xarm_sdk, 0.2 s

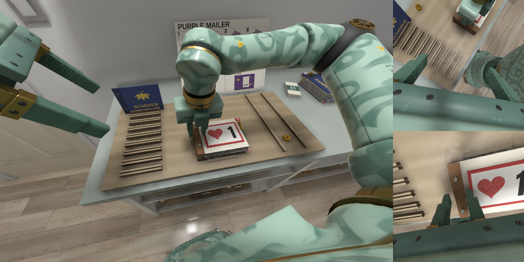R 433 -117 92, 4 2 -100, -15 -99 -2, 29. L 415 68 267, 8 -46 -88, -99 -17 0, 110. Base. Head -21 51. Camera 203 -27 402, 58 -22 -78, -36 -93 0
right.set_servo_cartesian([433.4, -116.9, 91.8, -178.8, -2.2, -8.7])
right.set_gripper_position(224)
left.set_servo_cartesian([415.3, 68.3, 266.5, -179.9, -27.9, -80.2])
left.set_gripper_position(850)
base.move(0.0, 0.0, 0.0)
head.move(-21.0, 51.2)

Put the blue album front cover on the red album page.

right.set_servo_cartesian([459.0, -114.0, 105.1, -174.2, -7.7, -0.6])
left.set_servo_cartesian([415.3, 68.1, 266.5, -179.9, -27.8, -80.2])
